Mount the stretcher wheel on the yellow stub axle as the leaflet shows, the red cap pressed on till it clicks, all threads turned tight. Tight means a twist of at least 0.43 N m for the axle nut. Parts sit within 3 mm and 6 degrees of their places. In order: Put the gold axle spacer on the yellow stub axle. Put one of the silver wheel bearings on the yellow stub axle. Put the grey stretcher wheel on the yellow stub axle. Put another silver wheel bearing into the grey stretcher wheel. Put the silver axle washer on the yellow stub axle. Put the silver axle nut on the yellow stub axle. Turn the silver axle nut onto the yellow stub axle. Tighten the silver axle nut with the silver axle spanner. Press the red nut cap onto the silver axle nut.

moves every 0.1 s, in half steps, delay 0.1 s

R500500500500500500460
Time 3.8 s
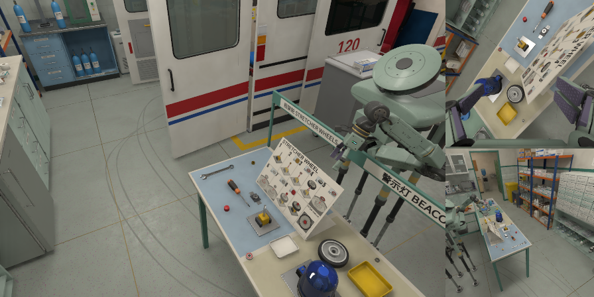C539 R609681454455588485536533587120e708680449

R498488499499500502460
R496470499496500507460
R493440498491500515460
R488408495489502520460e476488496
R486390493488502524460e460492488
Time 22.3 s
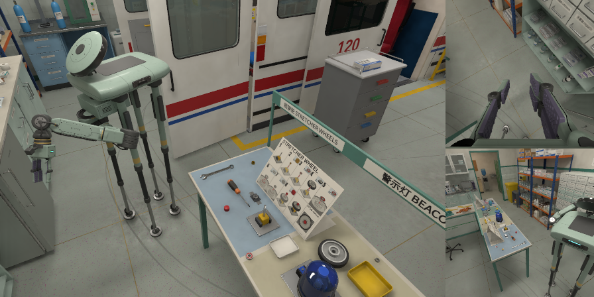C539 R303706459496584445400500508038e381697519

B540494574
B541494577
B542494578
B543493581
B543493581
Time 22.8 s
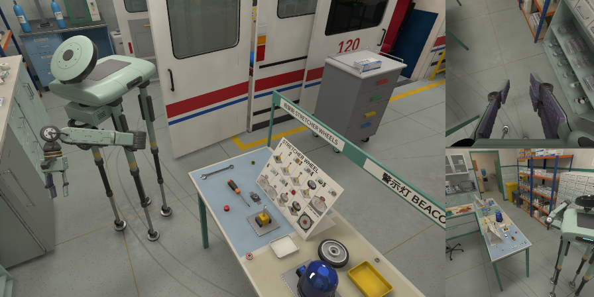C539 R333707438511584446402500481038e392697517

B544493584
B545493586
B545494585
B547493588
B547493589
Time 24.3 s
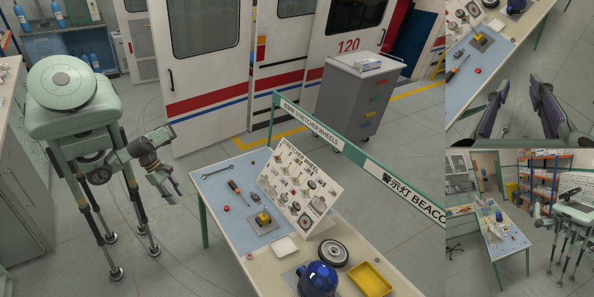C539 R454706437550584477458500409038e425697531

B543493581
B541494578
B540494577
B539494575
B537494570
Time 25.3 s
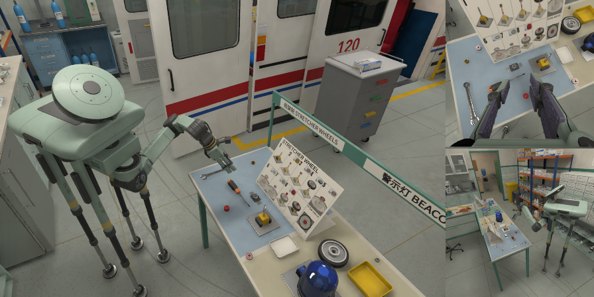C539 R507707484554584506510500401038e433697551

B528495552
B525495548
B523496544
B521496541
B519496537
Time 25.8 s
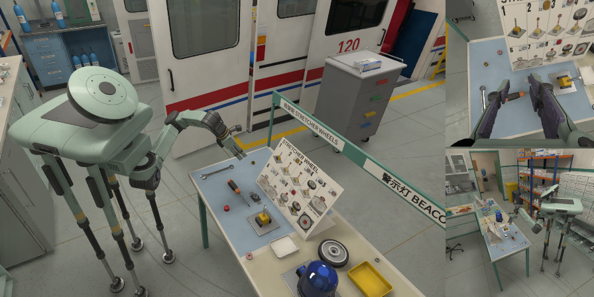C539 R518707506552584516529500404038e434697558

B518496533
B515497528
B513498524
B510498519
B508498515
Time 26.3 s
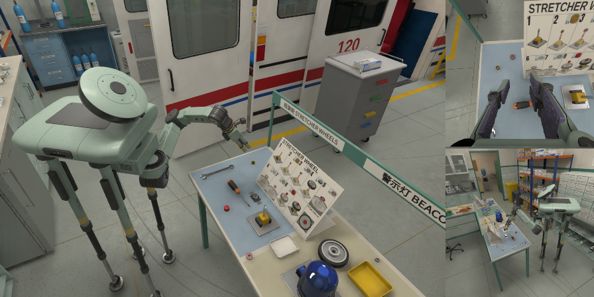C539 R523707521550584522539500408038e433697563

B505498511
B503499506
hold
hold
hold
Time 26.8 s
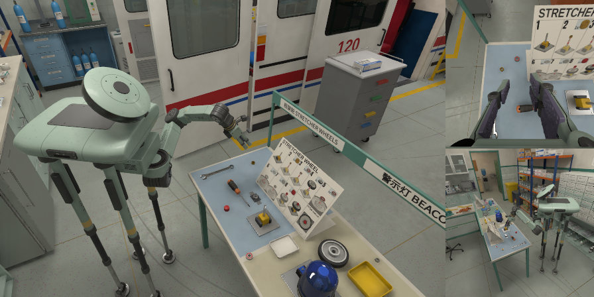C539 R524707525550584523543500410038e433697564

hold
R505508511500498500500e485490500
R513520526500496500500e475482498
R519546540499492502500e476498502
R523568550499490502500e486526508
R526582553498488501500e494544510
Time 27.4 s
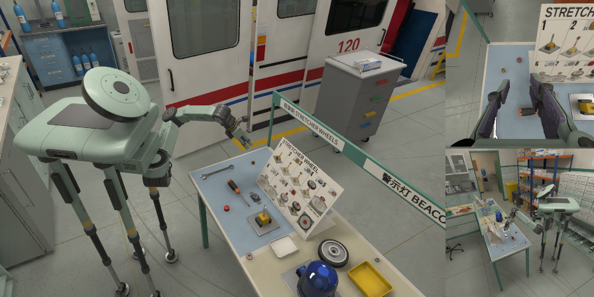C539 R527711530548584525545500411038e430695564

R525586554498488501500e498548509
R525588554499488502500
R526590553501488502500
R528588552500488500500
R528586552498486501500
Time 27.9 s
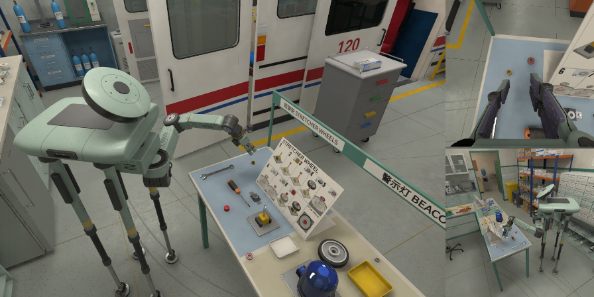C539 R533734544543585529555500416038e429706566

R527584555499486502500
R526576553501488502500
R524560543500492500500
R516538529500494500500
R507518513
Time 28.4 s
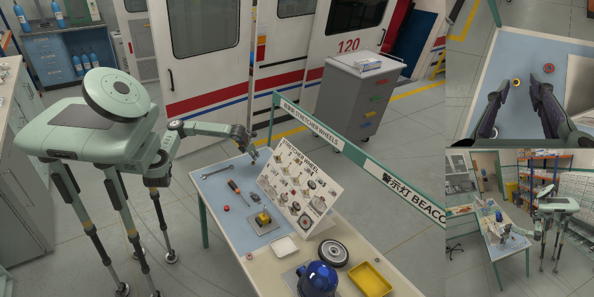C539 R540754557539586532563500423038e432716566

hold
hold
hold
R501512504
R500528506
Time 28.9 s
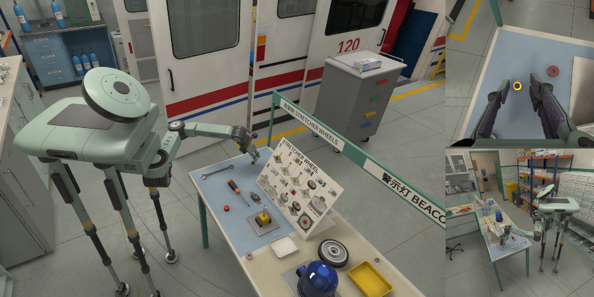C539 R541757559539586533564500423038e433717566

R498542509
R500544508
R499542504
R501534502
R500520500
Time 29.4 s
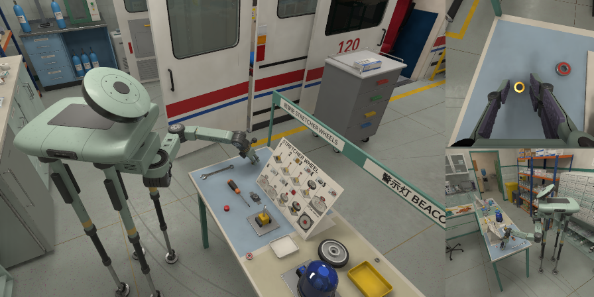C539 R541767561538586533564500423038e431722566

R500510500
hold
hold
R500504500500500500480
hold
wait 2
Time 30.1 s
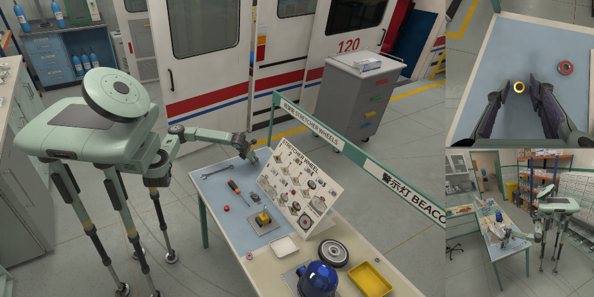C539 R541768561539586532564500423038e431723566

hold
hold
hold
hold
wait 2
R499486502
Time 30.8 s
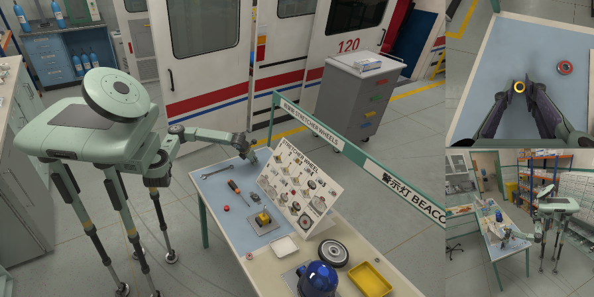C539 R541768560539586532564499423021e431724566

R499466498
R499452473500506500500
R497450443500514500500
R495450419500520500500
R494450400501522502500
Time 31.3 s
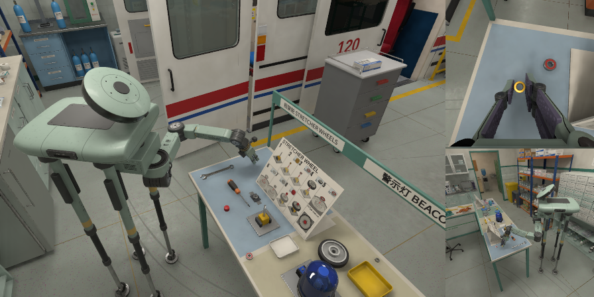C539 R541759553541586530559500420021e432719566

R496454391501524502500
R498458391500524500500
R497460389498524501500
R497462387498524501500
R498464385500524500500
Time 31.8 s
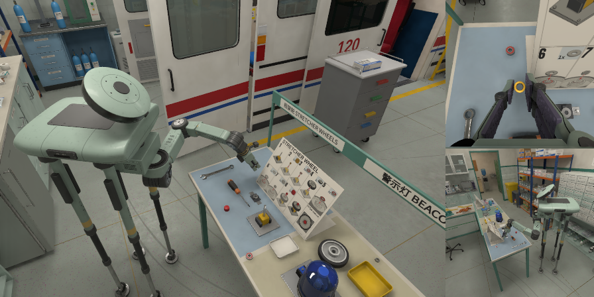C539 R540747525546586521541500409021e439712565

R498468385500524500500
R498470385500524500500
R498472385498526501500
R499474386498524501500
R501476386500524500500
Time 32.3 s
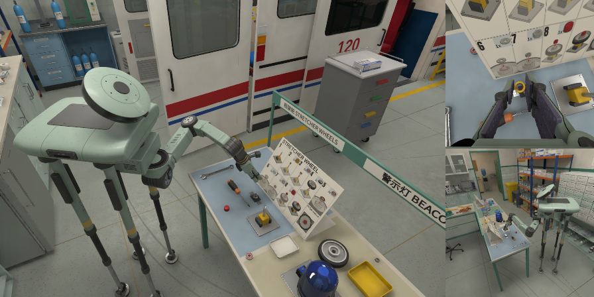C539 R539739495550586510520500402021e454706560

R500480384500524500500
R500482384498524501500
R500484384498524501500
R501486388500524500500
R500492413500518500500
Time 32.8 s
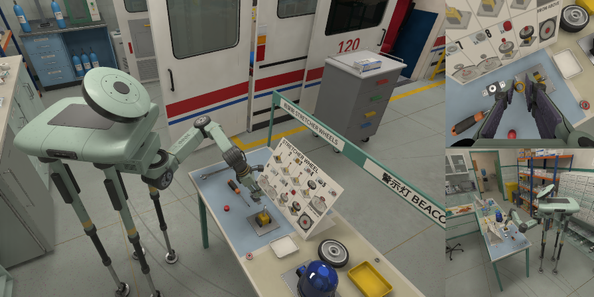C539 R539734465550586500499500400021e473699549

R501496440498512501500
R501498473e519506485
hold
R500500500499502498500
hold
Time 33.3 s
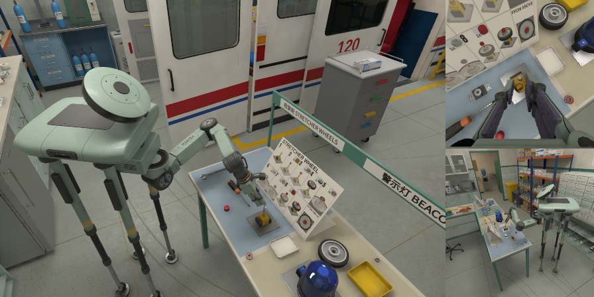C539 R539733454550587496492500400021e482697541

hold
R514502498
R528502497
R530506496
R520510499
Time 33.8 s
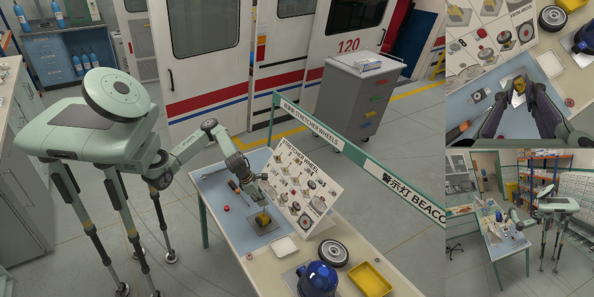C539 R543734453550586495491500400021e482698540

R510514499
R504518499
R500526500
R500534500
R500544500
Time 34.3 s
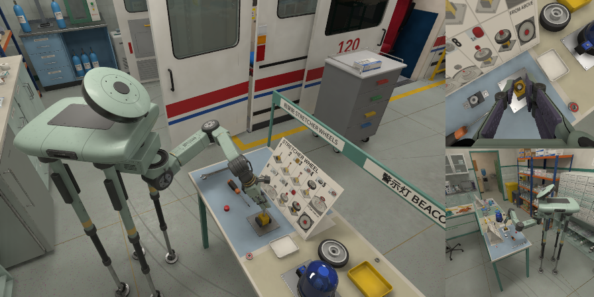C539 R545739453550586496491500400021e483700540

R498554501
R498560501
R500558500
R500544500
R500530500
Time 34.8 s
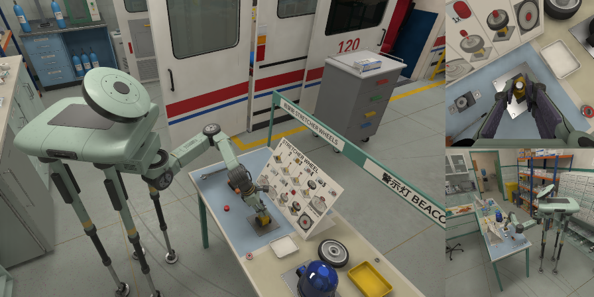C539 R544753453550586495491500400021e484706541

R500514500
R500504500500500500515
hold
hold
hold
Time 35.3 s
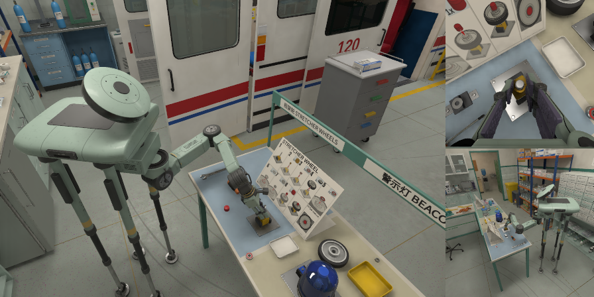C539 R545755453551586496491500400026e484708541

hold
hold
hold
hold
R500482500
R500458500
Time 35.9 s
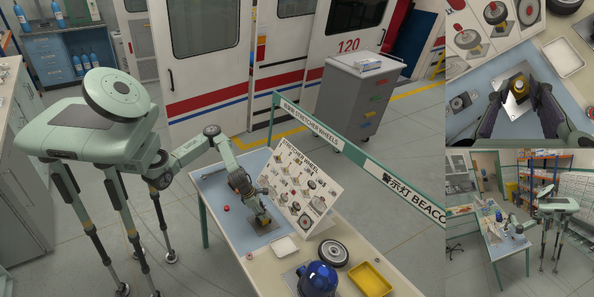C539 R544755453550586495491500400036e484708541

R501426502
R497402505500498500500
R485396521501496502500
R471406541501496502510
R460430567501496502500
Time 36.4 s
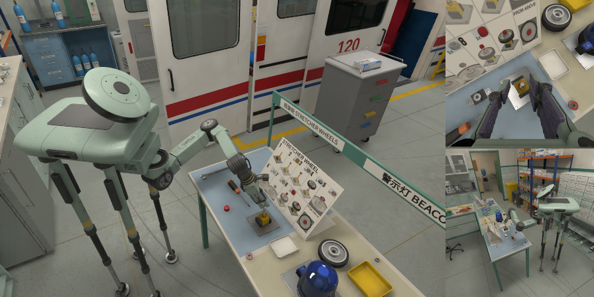C539 R542734456550586496493500400036e482699541

R452450585501494502500
R451468598501494504500
R453478605501494504500e414524558
R460484608501494504500
R469484610501494504500
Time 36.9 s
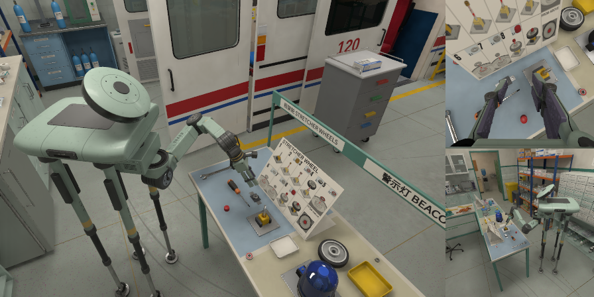C539 R531722479549587498497500400046e463698554

R476482614501494504500
R487480613501494502500
R500480616501494502500
R511476613501494502500
R525474609501494504500
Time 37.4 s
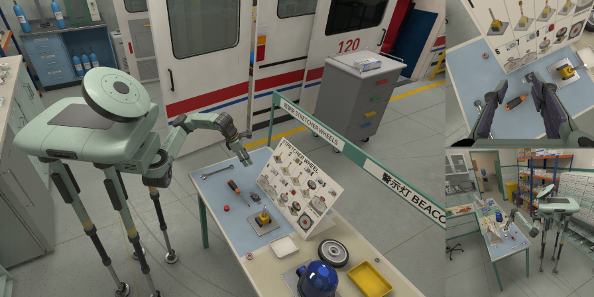C539 R527717509547588500502500400046e442705564

R535476602501494504500
R551480598501494502500
R566486592501494502500
R577498581502494501500e543494489
R585514573502494501500
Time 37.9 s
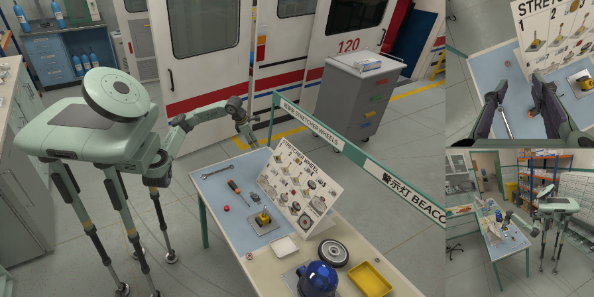C539 R540712535544590502506499400046e440705564

R585540556502494499500
R582564544502494499500
R568586530502494499500
R555600521501494502500
R538606513501494502500
